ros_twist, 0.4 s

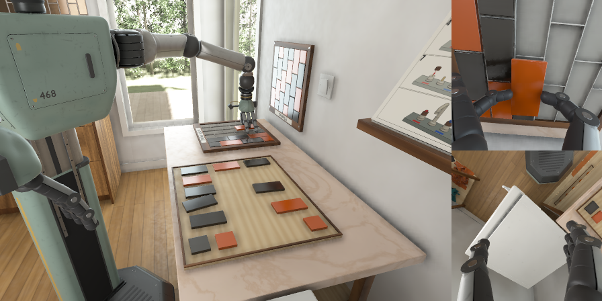R 469 -289 290, 0 0 -100, 0 100 0, 126, tips 0 -75 145, 23 74 147, 0 74 147, -23 74 147. L 247 777 51, 2 -1 -100, -70 71 -2, 42, tips 0 31 130, 23 -102 130, 0 -29 131, -23 -102 130. Base. Camera 782 -355 520, -45 78 -44, 87 50 0

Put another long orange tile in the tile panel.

right_twist: {linear: {x: 0.000, y: 0.000, z: 0.000}, angular: {x: 0.00, y: 0.00, z: 0.00}}
right_gripper: {position: 0.126}
right_thumb: {thumb_x: 0.000, thumb_y: 0.000, thumb_z: 0.000}
right_index: {index_x: 0.000, index_y: 0.000, index_z: 0.000}
right_middle: {middle_x: 0.000, middle_y: 0.000, middle_z: 0.000}
right_ring: {ring_x: 0.000, ring_y: 0.000, ring_z: 0.000}
left_twist: {linear: {x: 0.004, y: 0.001, z: -0.055}, angular: {x: -0.02, y: -0.01, z: 0.00}}
left_gripper: {position: 0.028}
left_thumb: {thumb_x: 0.000, thumb_y: 0.000, thumb_z: 0.000}
left_index: {index_x: 0.000, index_y: 0.000, index_z: 0.000}
left_middle: {middle_x: 0.000, middle_y: 0.000, middle_z: 0.000}
left_ring: {ring_x: 0.000, ring_y: 0.000, ring_z: 0.000}
cmd_vel: {linear: {x: 0.000, y: 0.000}, angular: {z: 0.000}}
